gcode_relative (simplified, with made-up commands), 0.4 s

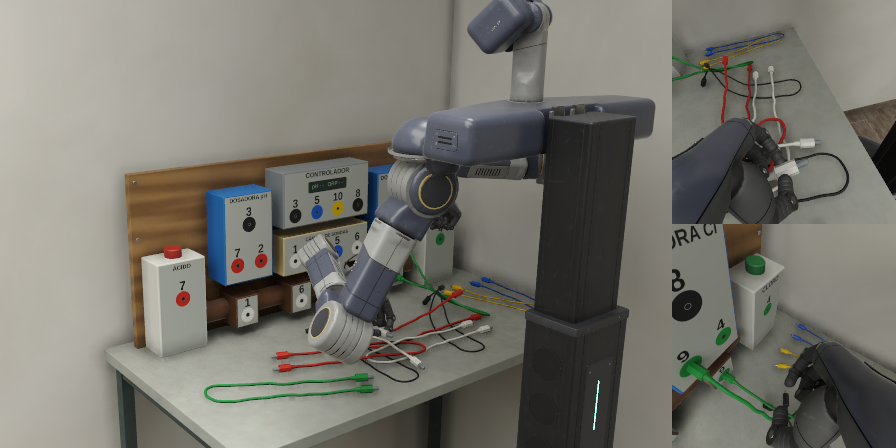R 495 -222 214, 34 21 -92, 17 -97 -16, 12, tips 17 27 106, 17 67 108, 6 43 74, -10 40 66, -21 39 59. L 293 108 73, -41 -1 -91, -16 99 7, 2, tips 18 -35 106, 18 -59 108, 6 -45 63, -10 -42 56, -22 -42 51. Base. Camera -927 1211 769, 76 -60 -26, -62 -78 1

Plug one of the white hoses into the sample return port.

T2 G91 G1 X27.7 Y-6.9 Z4.9 A4.4 B0.9 C25.0 S0.5
T2 M100 (ring) -0.9 -0.7 -0.8
